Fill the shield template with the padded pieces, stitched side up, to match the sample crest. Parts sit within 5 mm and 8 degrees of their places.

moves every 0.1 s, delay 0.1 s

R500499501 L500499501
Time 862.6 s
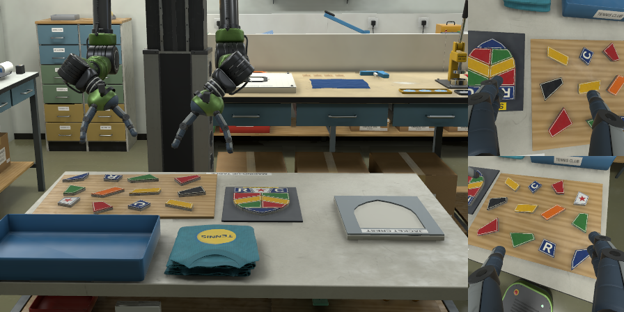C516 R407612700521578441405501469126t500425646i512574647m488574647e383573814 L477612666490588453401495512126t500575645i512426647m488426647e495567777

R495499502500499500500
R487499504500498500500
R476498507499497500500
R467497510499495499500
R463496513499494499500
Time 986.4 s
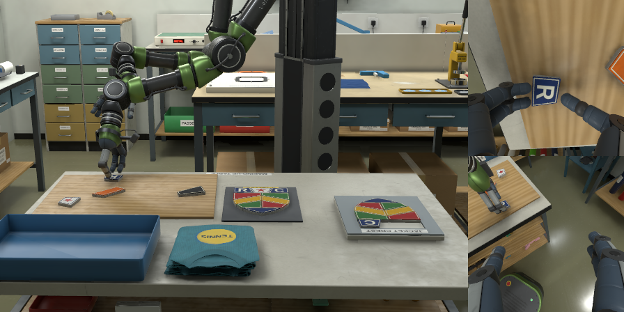C516 R399610765468576443414502551126t500425646i512574647m488574647e484573832 L409642694500600500480500402041t500529629i512472631m488472631e494558727

hold
hold
hold
Lt500498501i500503500m500503500
Lt500490501i500511500m500511500
Lt500498499i500502499m500502499
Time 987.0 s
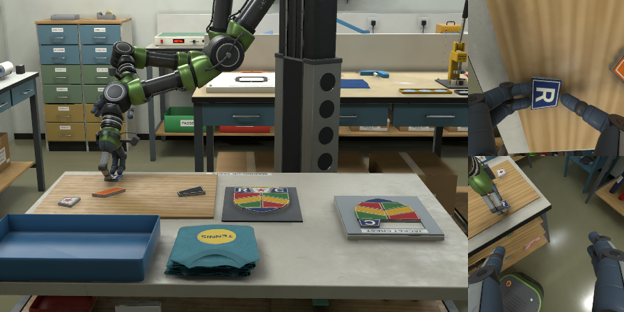C516 R399610765468576443414502551126t500425646i512574647m488574647e484573832 L409644694500600500480500402038t500528630i512473631m488473631e493557727

Lt500497498i500503499m500503499
Lt500499498
Lt500495499i500504499m500504499
hold
L501495500
L501489500i500504499m500504499
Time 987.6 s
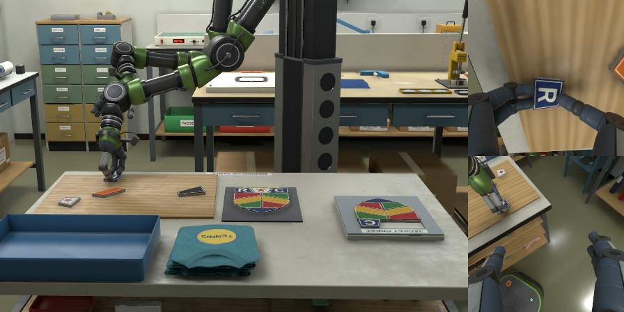C516 R399610765468576443414502551126t500425646i512574647m488574647e484573832 L409643694500600500480500402030t500524629i512477630m488477630e493557727

L503477494498500502500
L506468485496500504500
L514463469493499507500
L521463455491499509500
L529469443489500511500
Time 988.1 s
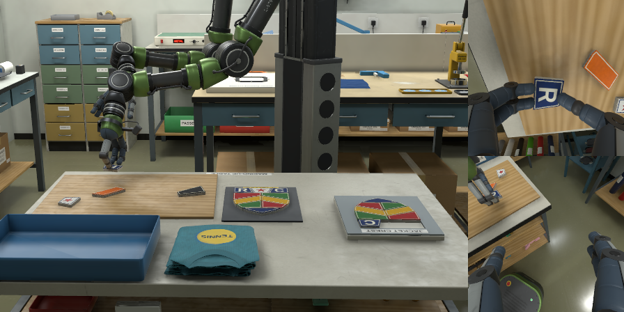C516 R399610765469576443414502551126t500425646i512574647m488574647e484573832 L412632688495600495481494402030t500524629i512477630m488477630e500561727

L534476436487501511500
L539483432486501510500
L540487432485500509500
L542490433485500508500
L543491435484499507500
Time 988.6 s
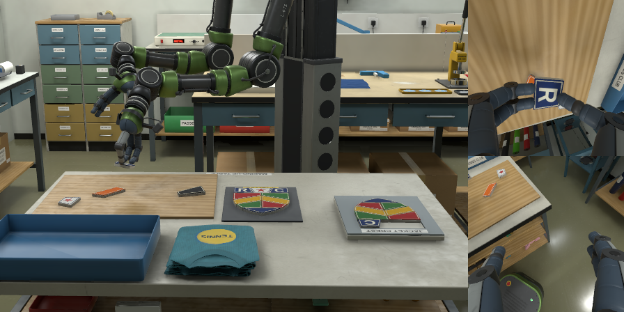C516 R399610765468576443414502551126t500425646i512574647m488574647e484573831 L426623660480595476483473405030t500524629i512477630m488477630e518569725

L546492436484499506500
L547492438484499505500
L549493439484499504500
L551493441485499503500
L554493442485499502500
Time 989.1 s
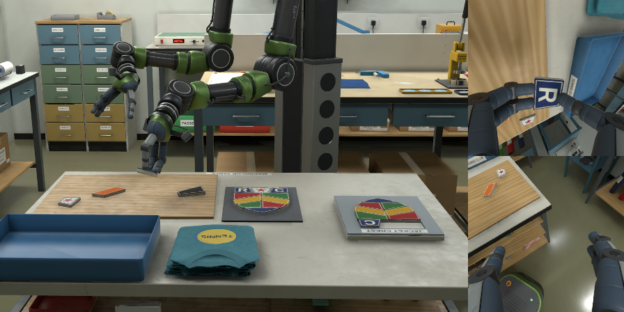C516 R399610765468576443414502551126t500425646i512574647m488574647e484573831 L446620631473585455487451414030t500524629i512477630m488477630e530571725

L556493445486499501500
L558493447487500500500
L560493450488500499500
L563493453489500498500t500495497i500503499m500503499
L565493456490500497500
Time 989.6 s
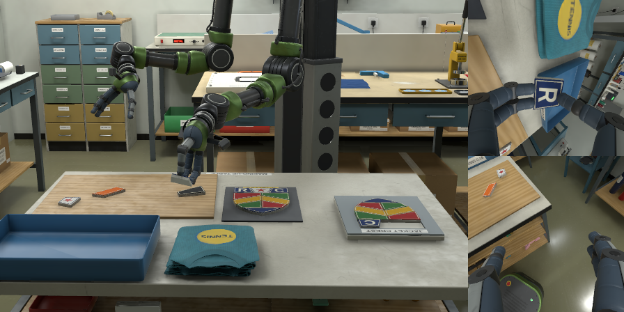C516 R399610765468576443414502551126t500425646i512574647m488574647e484573831 L470617607472575440487435425030t500524629i512477630m488477630e536572725

L568494459493501496500
L569495463495501496500
L559495472496501496500
L543496482498500497500
L529497490500500498500
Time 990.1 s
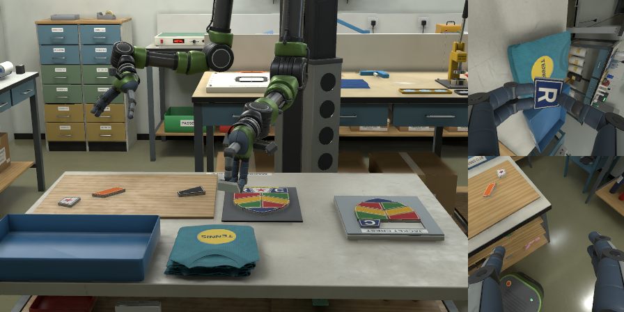C516 R399610765468576443414502551126t500425646i512574647m488574647e484573831 L498616591475570433483429432030t500524629i512477631m488477631e540572721

L523498493501500498500
L522498494501500498500
L522498493501500498500
L530499492502500497500
L547500488503499496500
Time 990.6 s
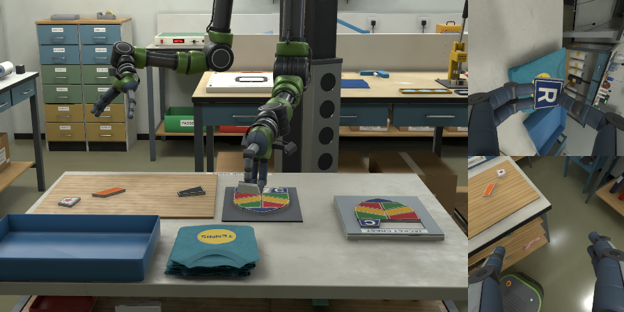C516 R399610765468576443414502551126t500425646i512574647m488574647e484573831 L508615587477571434480430431030t500524629i512477631m488477631e541572720

L563502487505499495500
L572503488507498494500
L575504492510498494500
L576504496511497494500
L576504500513496494500
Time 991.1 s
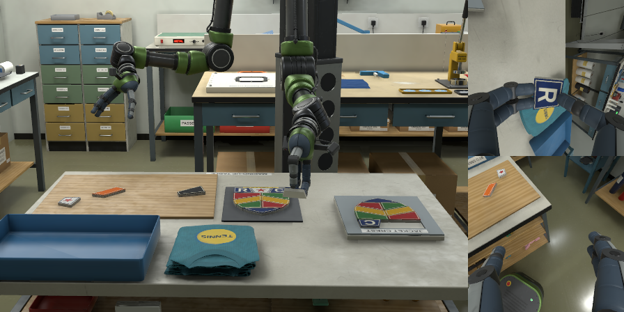C516 R399610765468576443414502551126t500425646i512574647m488574647e484573831 L535617582484579441477439425030t500524629i512477631m488477631e545571715

L575505503514495495500
L575506507515493495500
L574507511516492495500
L573508514518492496500
L572510517520492496500
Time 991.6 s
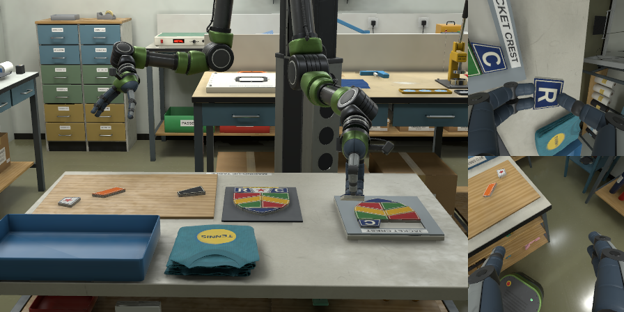C516 R399610764468576443414502551126t500425646i512574647m488574647e483573831 L568620585494591458480458411030t500524629i512477631m488477631e552568708

L570514520521491497500
L566519522521491498500
L558524523520491499500
L546528521518493500500
L532530518514494501500
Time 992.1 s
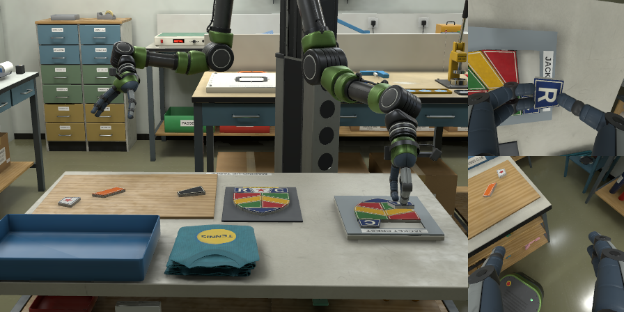C516 R399610764468576443414502551126t500425646i512574647m488574647e483573831 L596629594500599487491487401030t500524629i512477631m488477631e562563697

L519527513510496500500
L510521509506497500500
hold
L501504502501499500500
hold
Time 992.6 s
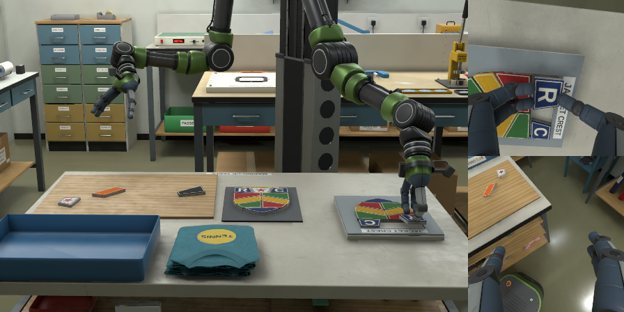C516 R399610764468576443414502551126t500425646i512574647m488574647e483573831 L603638599500600500496500400030t500524628i512477631m488477631e567558691

hold
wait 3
L500498502
hold
L500499502
hold
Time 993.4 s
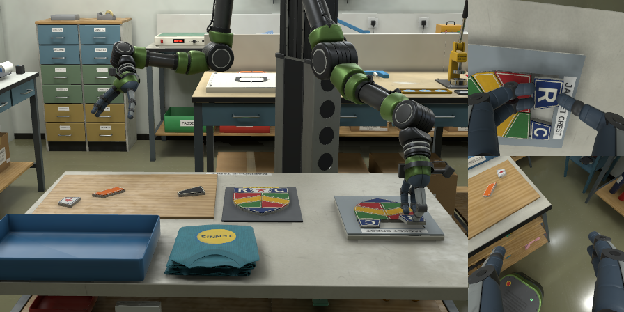C516 R399610764468576443414502551126t500425646i512574647m488574647e483573831 L603638599500600500497500400030t500524628i512477631m488477631e567558691

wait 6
L500499502500500499500
L500500503500500498500
L499501504500500497500
L500503504
L500504503
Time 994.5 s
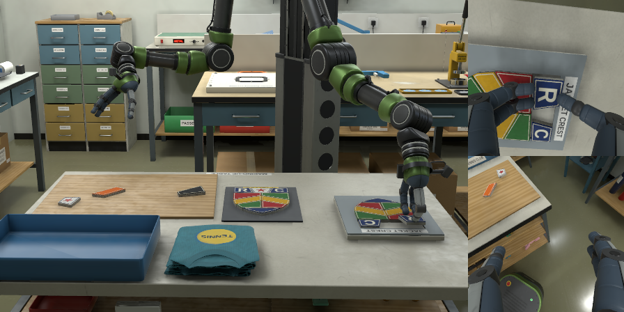C516 R399610764468576443414502551126t500425646i512574647m488574647e483573831 L603639599502600500497500400030t500524628i512477631m488477631e567559691

L501503503500500500500
L501502503501500500500
L501502502505500500500
L501502501507500500500
L501501500
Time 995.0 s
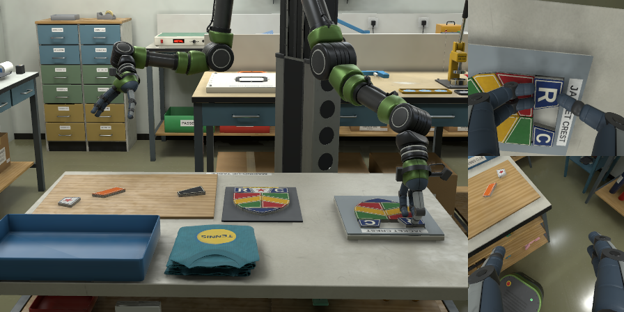C516 R399610765468576443414502551126t500425646i512574647m488574647e483573831 L603641600502600503497503400030t500524629i512477631m488477631e567558691

L502500500
hold
hold
hold
hold
Lt500496499
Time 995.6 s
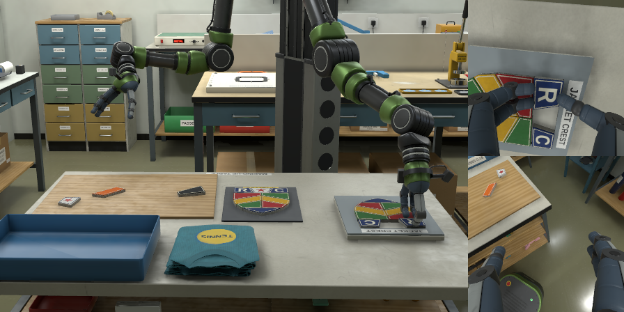C516 R399610765468576443414502551126t500425646i512574647m488574647e483573831 L603641600502600507497507400030t500524629i512477631m488477631e568556688

Lt500498500i500501500m500501500
Lt500501500i500499500m500499500
Lt500502500i500498500m500498500
Lt500504500i500496500m500496500
Lt500504500i500495500m500495500
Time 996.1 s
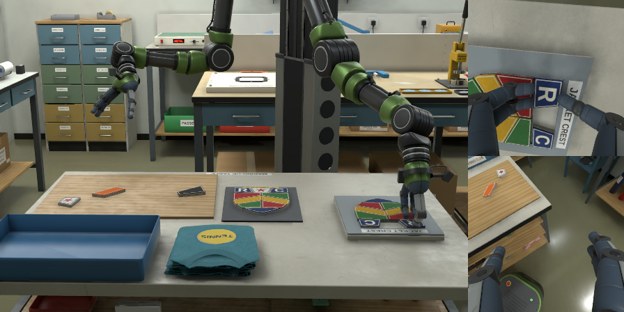C516 R399610764468576443414502551126t500425646i512574647m488574647e483573831 L603641600502600507497507400032t500525629i512476631m488476631e568556687

hold
Lt500502501
hold
L500494501
L500488501
L499478496496500500500
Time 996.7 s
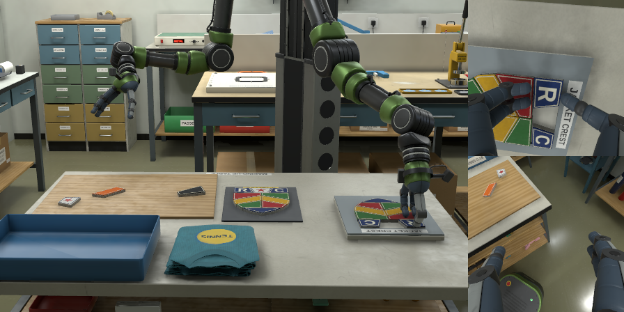C516 R399610764468576443414502551126t500425646i512574647m488574647e483573831 L603641600502600507497507400040t500529630i512472631m488472631e568556688

L498469488491501501500
L494464474484501502500
L489462460478501502500
L481467450474501502500
L474473444473500502500
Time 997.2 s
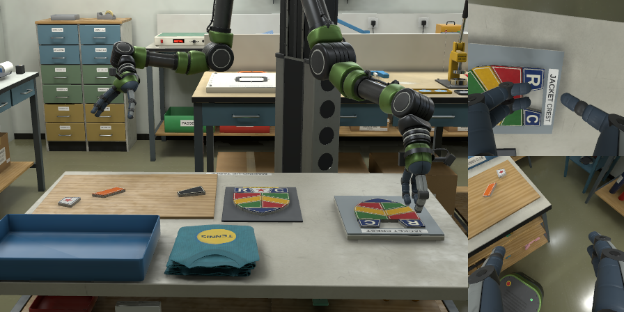C516 R399610765468576443414502551126t500425646i512574647m488574647e483573831 L602629591501600491496491400041t500529630i512472631m488472631e566558691

L467479444474498503500
L462483446476496504500
L459487454479495505500
L459489461482494505500
L460491470485492505500
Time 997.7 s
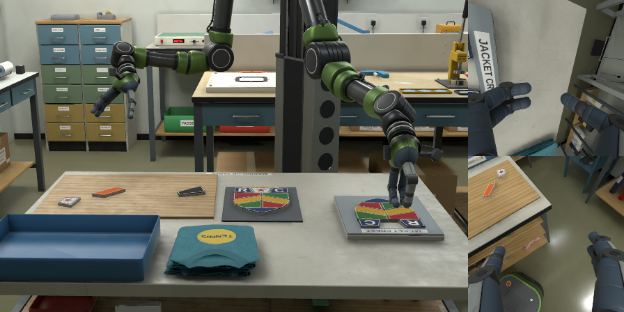C516 R399610764468576443414502551126t500425646i512574647m488574647e483573831 L587620566498590456500456410041t500529630i512472631m488471631e562557687

L460493475488491505500
L459495481490490506500
L459495484492490506500
L458497489494489506500
L458497492496488507500
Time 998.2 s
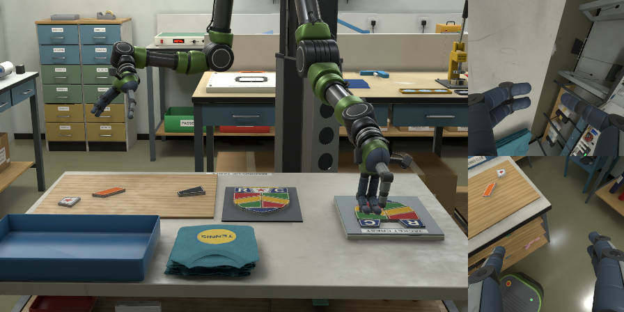C516 R399610764468576443414502551126t500425646i512574647m488574647e483573831 L570617554498580440515441421041t500529630i512472631m488471631e554556683

L455499497498487507500
L451500502500486509500
L445501508503484510500
L440502515505483511500
L435503522507482512500
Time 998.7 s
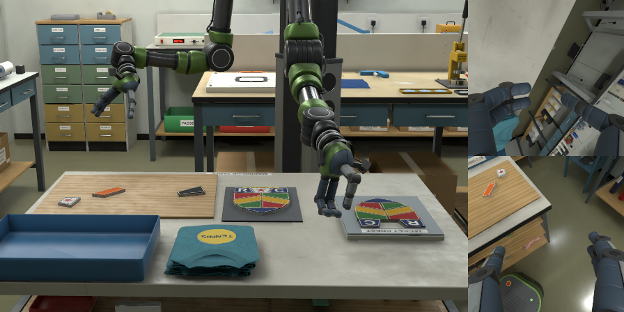C516 R399610764468576443414502551126t500425646i512574647m488574647e484573831 L550617552501578438537442427041t500529630i512471631m488471631e544556682

L431504530509482514500
L430503537510481515500
L431502544512481515500
L433502549513482514500
L436500552513483514500
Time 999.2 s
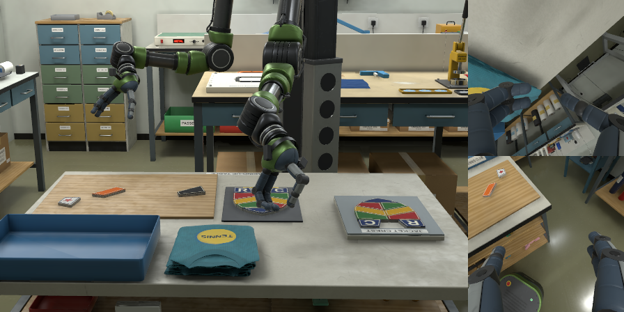C516 R399610764468576443414502551126t500425646i512574647m488574647e484573831 L520619565500586449566462436041t500529630i512471631m488471631e531557686

L439500555513483513500
L442500558514482512500
L444501561514482510500
L447502562514482509500
L450505564514483507500
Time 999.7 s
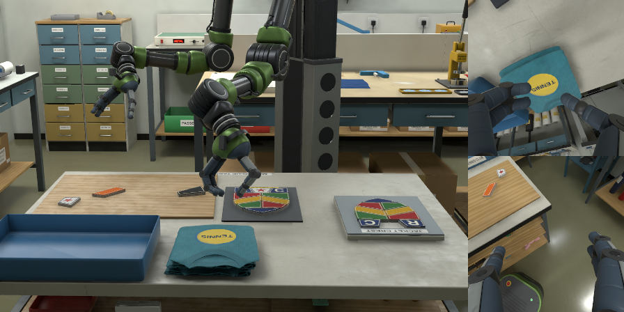C516 R399610765468576443414502551126t500425646i512574647m488574647e484573831 L493620589494594466586487451041t500529630i512471631m488471631e521559693

L453507564515483506500
L457510561514485504500
L463511555513486503500
L471512545511489502500
L479511534509491502500
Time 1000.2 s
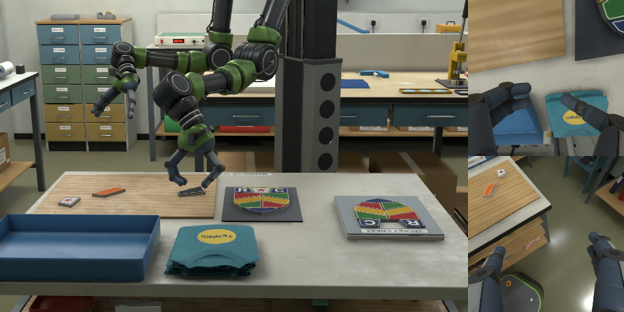C516 R399610765468576443414502551126t500425646i512574647m488574647e484573832 L472624616492598483596503472041t500529630i512471631m488471631e514559698

L487508523506494501500
L494505512
hold
L501500501
hold
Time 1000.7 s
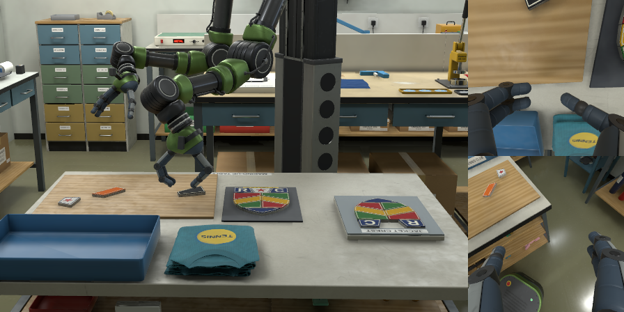C516 R399610765468576443414502551126t500425646i512574647m488574647e484573832 L466628626492599491598506481041t500529630i512471631m488471631e510558698

hold
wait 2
B504497500
B512491500
B523483500
B531477500
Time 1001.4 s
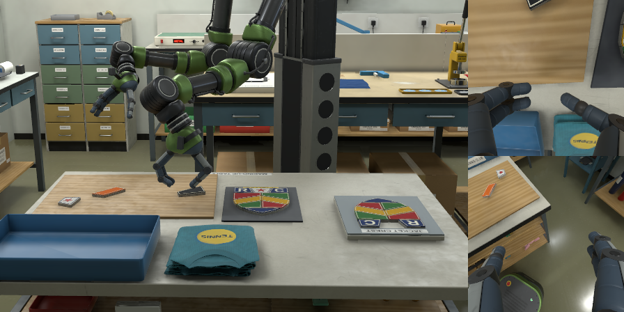C516 R397610765468576443414502551126t500425646i512574647m488574647e481573832 L465628626492599491598507481041t500529630i512471631m488471631e508558699

B539472500
B545467500
B551463500
B553460500
B555459500
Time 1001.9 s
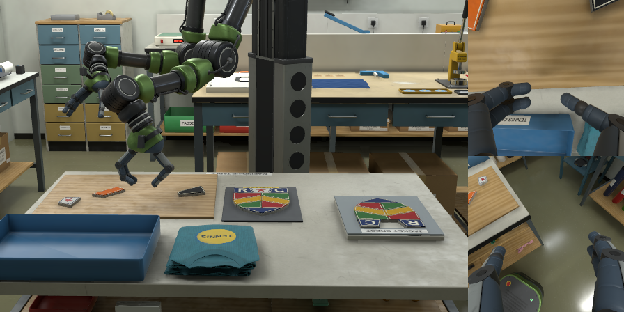C516 R371610769468576443414502551126t500425646i512574647m488574647e455573835 L438628630492599491598506481041t500529630i512471631m488471631e482558702

B555459500
B554461500
B551463500
B547466500
B541470500
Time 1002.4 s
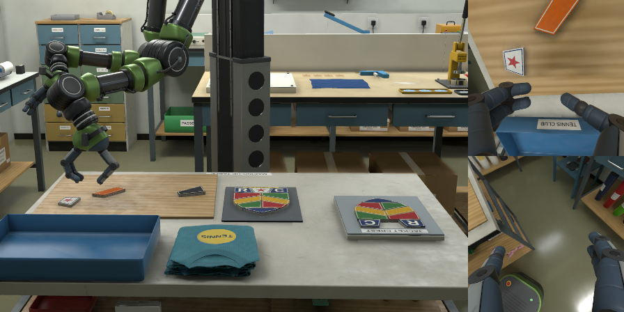C516 R336610774469576443414502551126t500425646i512574647m488574647e421573841 L403628635492599491598506481041t500529630i512471631m488471631e448558707

B534475500
B525481499
B516488499
B507495500
hold
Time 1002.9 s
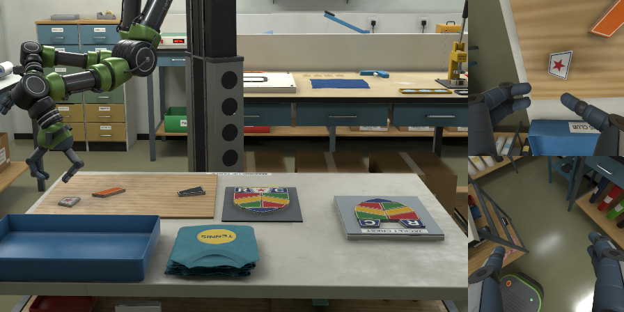C516 R315610777469576443414503551126t500425646i512574647m488574647e402573844 L383628638492599491598506481041t500529630i512471631m488471631e428558711

hold
hold
hold
hold
hold
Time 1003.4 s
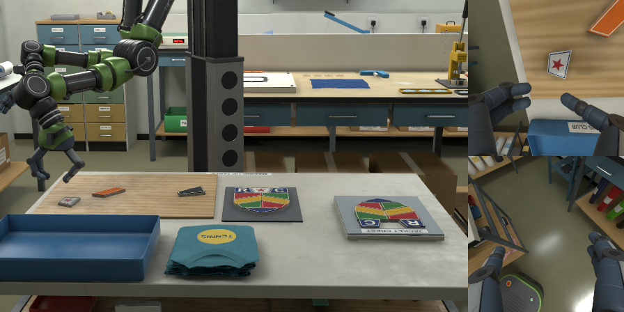C516 R316610777468576443414502551126t500425646i512574647m488574647e401573844 L384628638492599491598506481041t500529630i512471631m488471631e428558710

hold
hold
hold
hold
hold
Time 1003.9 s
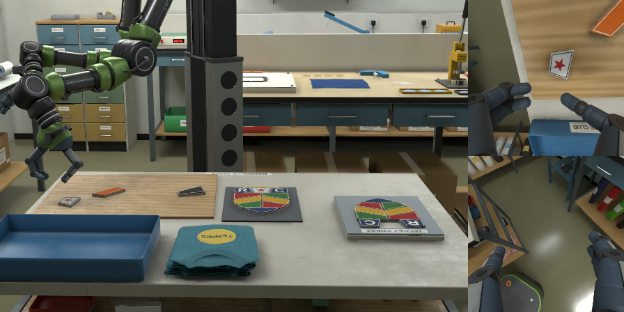C516 R316610777468576443414502551126t500425646i512574647m488574647e401573844 L383628638492599491598506481041t500529630i512471631m488471631e427558710

hold
L506499507500500499500
L512500513501500498500
L517509518505500495500
L516517517508500493500
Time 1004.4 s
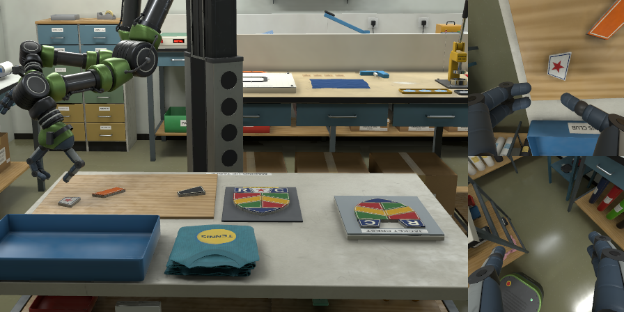C516 R316610777468576443414502551126t500425646i512574647m488574647e401573844 L385628640493599492598505481041t500529630i512471631m488471631e429559712

L512524512507500494500
L506524506
L502517502502500499500
hold
hold
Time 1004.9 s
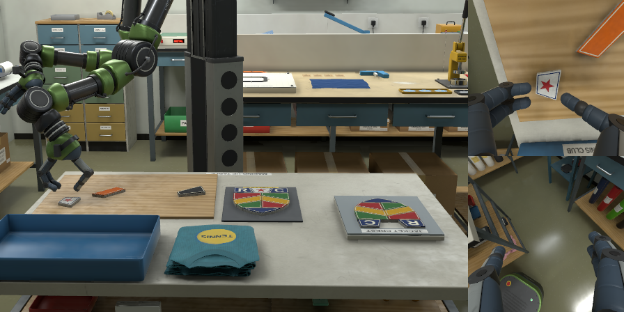C516 R316610777468576443414502551126t500425646i512574647m488574647e401573844 L389637644500600499598500481041t500529630i512471631m488471631e428558711

hold
hold
hold
hold
L502506501
L503513501500501499500
